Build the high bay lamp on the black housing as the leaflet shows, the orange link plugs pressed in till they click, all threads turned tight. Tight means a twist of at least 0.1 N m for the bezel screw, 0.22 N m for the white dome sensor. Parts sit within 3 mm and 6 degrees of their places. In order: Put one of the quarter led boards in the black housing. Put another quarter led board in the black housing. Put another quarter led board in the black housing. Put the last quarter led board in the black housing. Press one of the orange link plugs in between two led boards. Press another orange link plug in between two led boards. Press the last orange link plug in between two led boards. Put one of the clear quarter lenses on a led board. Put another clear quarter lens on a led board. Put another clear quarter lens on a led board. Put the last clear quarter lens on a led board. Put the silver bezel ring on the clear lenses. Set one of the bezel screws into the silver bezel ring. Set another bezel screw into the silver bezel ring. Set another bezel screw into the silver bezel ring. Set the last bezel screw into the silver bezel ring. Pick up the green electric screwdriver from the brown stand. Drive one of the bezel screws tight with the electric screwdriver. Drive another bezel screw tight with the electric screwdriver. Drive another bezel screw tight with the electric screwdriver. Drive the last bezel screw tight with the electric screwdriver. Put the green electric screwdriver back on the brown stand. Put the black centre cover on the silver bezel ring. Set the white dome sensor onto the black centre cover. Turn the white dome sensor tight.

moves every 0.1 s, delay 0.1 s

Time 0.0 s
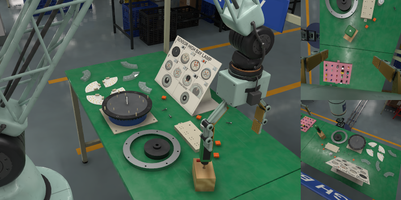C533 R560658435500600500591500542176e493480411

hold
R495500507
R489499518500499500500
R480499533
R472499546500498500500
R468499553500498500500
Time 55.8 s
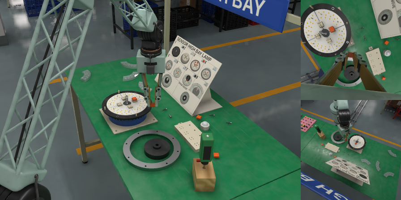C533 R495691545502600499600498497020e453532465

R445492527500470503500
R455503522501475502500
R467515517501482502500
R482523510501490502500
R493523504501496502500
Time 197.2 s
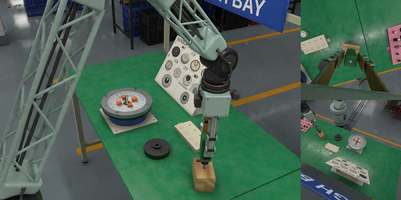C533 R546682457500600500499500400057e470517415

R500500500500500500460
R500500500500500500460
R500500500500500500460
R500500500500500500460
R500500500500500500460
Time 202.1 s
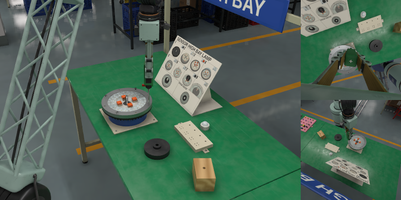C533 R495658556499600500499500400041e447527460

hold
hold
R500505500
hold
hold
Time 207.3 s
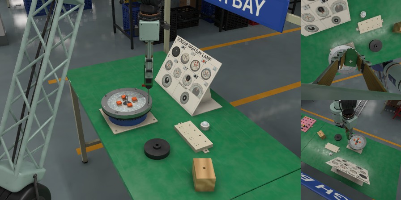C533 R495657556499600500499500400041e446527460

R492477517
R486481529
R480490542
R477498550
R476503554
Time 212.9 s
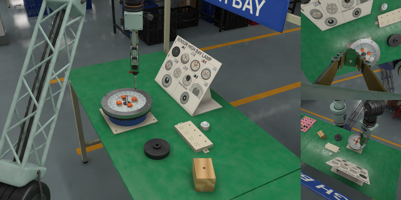C533 R478660593499600501499501400041e442543485

hold
hold
hold
hold
hold
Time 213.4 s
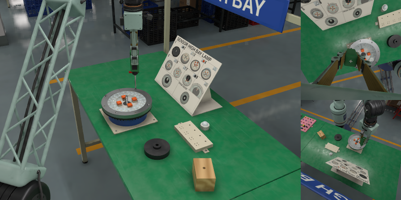C533 R478660593499600501500501400041e441543485

hold
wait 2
R500502500
R500496500
R500491499
R500485499
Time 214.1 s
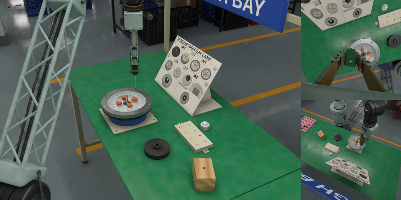C533 R478660593499600500500500400041e442543485

R497474498
R493468497
R482472492
R471482487
R458490481
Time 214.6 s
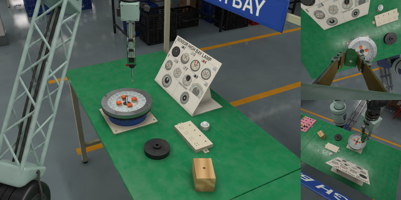C533 R473649590499600500499500400041e439540481

R451495477
R448500476
R450502477
R459511481
R471520486
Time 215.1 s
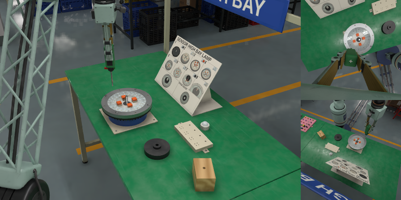C533 R447648579501600501499501400041e425528469

R485523493
R495519498
R499511500
hold
hold
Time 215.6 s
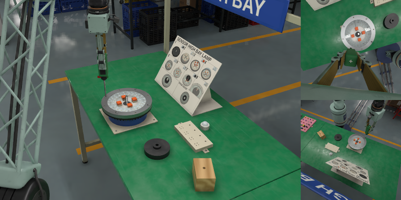C533 R441658576499600500499500400041e422527469

R501499500
hold
hold
hold
R500501500
R500503501
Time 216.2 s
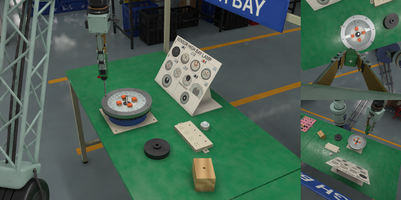C533 R441657576499600500499500400041e422527469

R501505501
R501505500
R500505500
hold
R500505500
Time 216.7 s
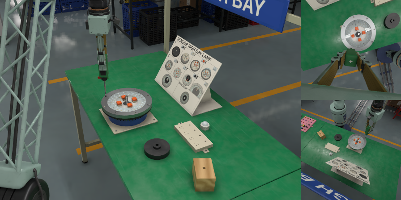C533 R441659576498600500499500400041e423528469

hold
hold
R500506500
hold
hold
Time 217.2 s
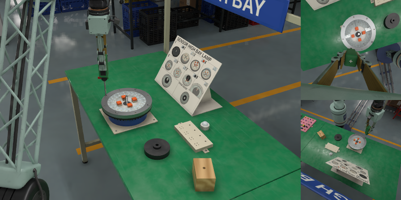C533 R441659576499600500499500400041e422528470

hold
hold
hold
R500506500
hold
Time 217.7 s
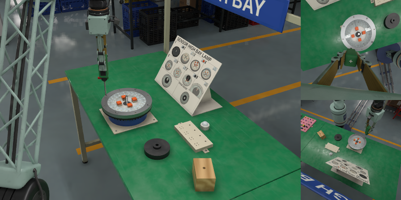C533 R441659576499600500499500400041e422528470

hold
hold
hold
hold
R500506500
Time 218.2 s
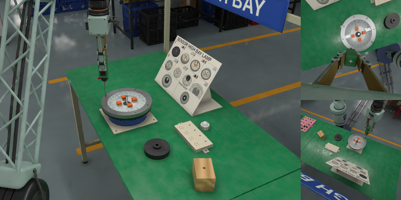C533 R441659576499600500499500400041e422528470

hold
hold
hold
hold
hold
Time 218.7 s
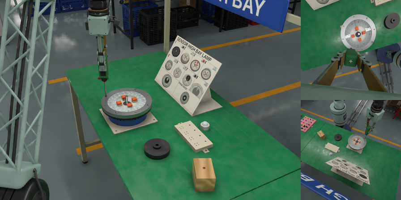C533 R441659576499600500499500400041e422528470

R500506500
hold
hold
hold
hold
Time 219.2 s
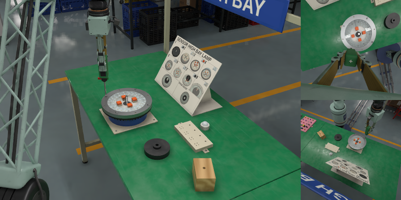C533 R441660576499600500499500400041e422528470

hold
hold
R500506500
hold
hold
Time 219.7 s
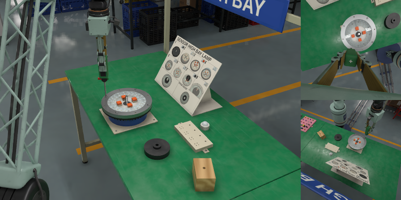C533 R441660576499600500499500400041e422528470

hold
hold
hold
hold
R500506500
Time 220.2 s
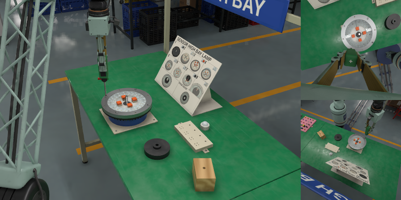C533 R441660576499600500500500400041e422528470

hold
R500505500
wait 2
R500500500
R500495499
R500489499
R501483499
R501473497
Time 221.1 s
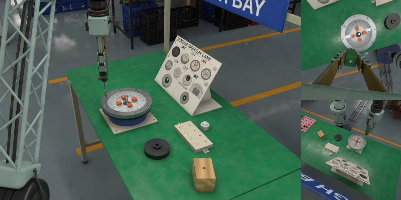C533 R441660576499600500500500400041e422528469

R502468493
R507471482
R514482471
R519490458
R523495450
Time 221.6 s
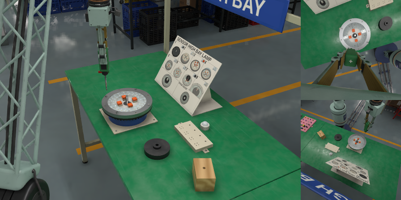C533 R444647569499600500499500400041e423522460

R525499448
R523502450
R518511459
R513520471
R507523485
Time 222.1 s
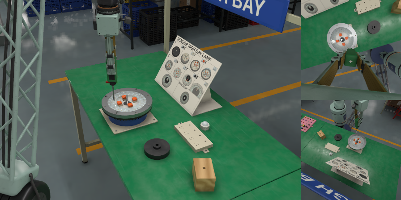C533 R456648543498600502499502400041e425513440

R502520495
R500512499
R500504500
hold
hold
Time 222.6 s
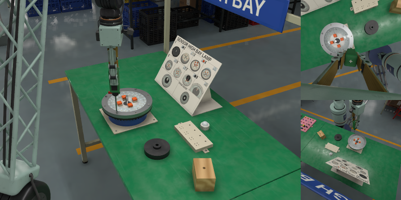C533 R458657539499600500499500400041e426514442

hold
R500501500
R501503501
R501505501
R501505501
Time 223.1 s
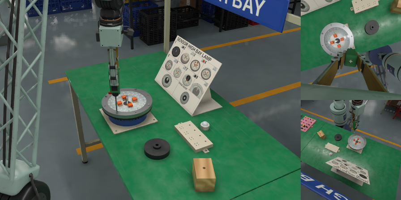C533 R458658539499600500499500400041e427514442

R500505500
R500505500
hold
hold
hold
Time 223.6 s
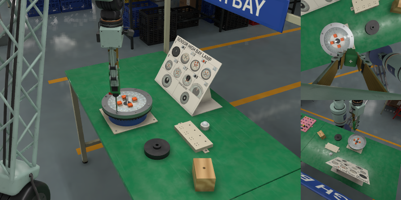C533 R458659539499600500499500400041e427514443

hold
hold
hold
R499505500
hold
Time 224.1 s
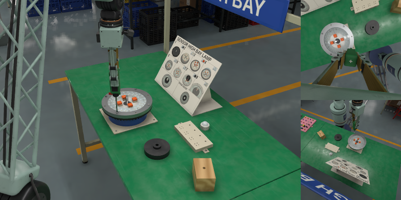C533 R458659539499600500499500400041e427514443

hold
R500505499
hold
hold
hold
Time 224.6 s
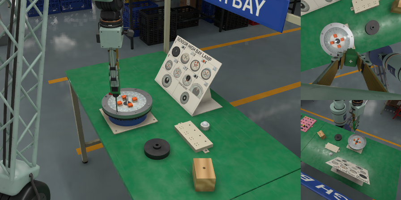C533 R458659539499600500499500400041e427514443

R500505500
hold
hold
hold
R499505499
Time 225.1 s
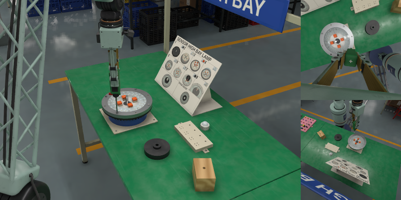C533 R458659539499600500499500400041e427514443

hold
R500505500
R500505500
R500506500
hold
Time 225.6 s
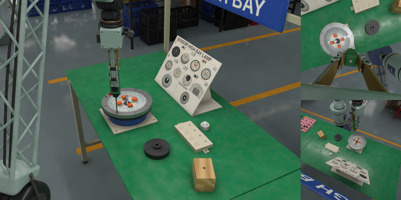C533 R458659539499600500499500400041e427514443

hold
hold
hold
hold
hold
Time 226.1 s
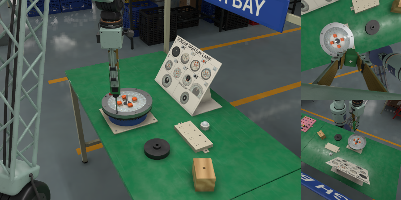C533 R458660539499600500499500400041e427514443

hold
hold
hold
hold
R500505499
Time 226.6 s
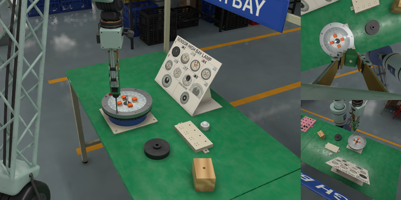C533 R458660539499600500499500400041e427514444

hold
hold
hold
hold
R499505500
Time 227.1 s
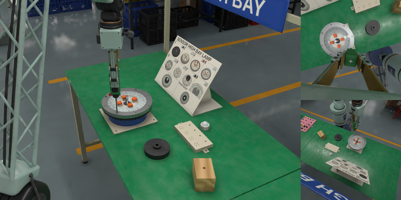C533 R458660539499600500500500400041e427514443

hold
hold
hold
R500499499
R500493499
R500487499
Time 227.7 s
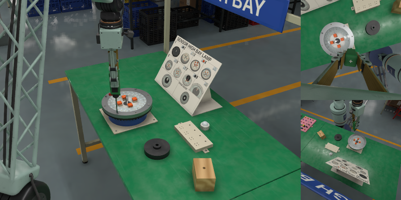C533 R458660539499600500500500400041e427514443

R501480499
R504470495
R510464489
R523473479
R535489469
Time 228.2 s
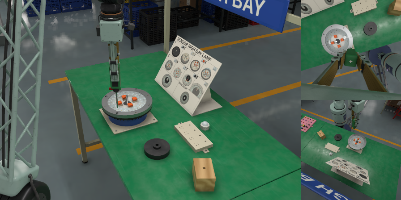C533 R460650537499600501499501400041e426512438

R543497460
R546500457
R548502456
R548503456498500498500
R548503456
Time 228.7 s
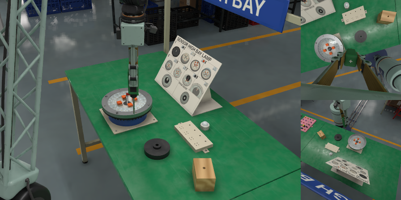C533 R482648517497600502499502400041e432509425

R548502456
R548503456
R548504456
R548503456
R548503456
